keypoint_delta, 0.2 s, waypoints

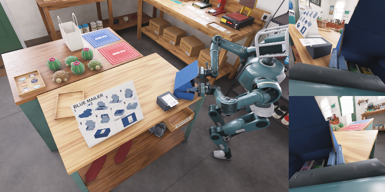R 422 942 1220, -97 8 22, 22 2 98, 2. L 380 944 1003, -98 8 18, 18 -2 98, 2. Base. Camera 1054, 3 72 69, 100 -4 0

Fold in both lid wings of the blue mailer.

R500502501501505504499505495 L500499500499502498500502506 B500500500
